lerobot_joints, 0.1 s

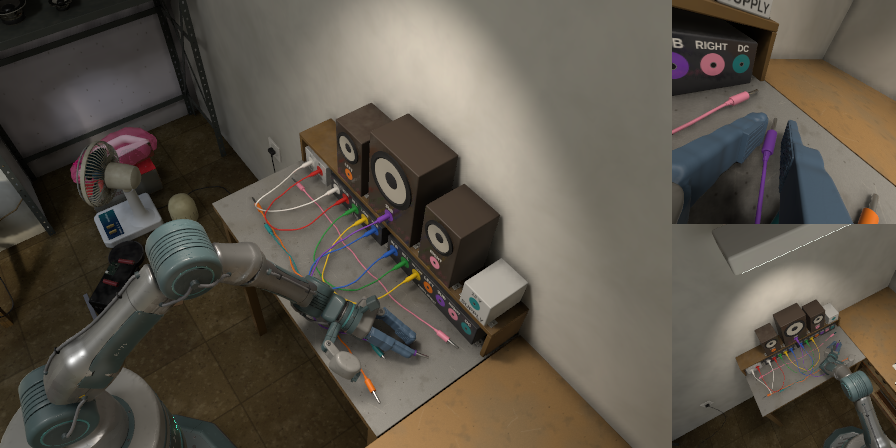R joints -11 45 105 66 -52 146, 738 -43 31, 71 -60 -37, -62 -78 7, 20. Torso joints 23. Base. Camera 456 -517 1167, 16 60 -78, 95 -30 -3
{"j1.pos": -11.2, "j2.pos": 44.9, "j3.pos": 104.6, "j4.pos": 66.5, "j5.pos": -51.9, "j6.pos": 145.7, "grip.pos": 23, "t1.pos": 23.3, "forward.pos": 0.0, "left.pos": 0.0, "turn_left.pos": 0.0}

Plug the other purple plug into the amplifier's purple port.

{"j1.pos": -11.2, "j2.pos": 46.4, "j3.pos": 104.2, "j4.pos": 65.7, "j5.pos": -52.4, "j6.pos": 147.0, "grip.pos": 23, "t1.pos": 23.4, "forward.pos": 0.0, "left.pos": 0.0, "turn_left.pos": 0.0}
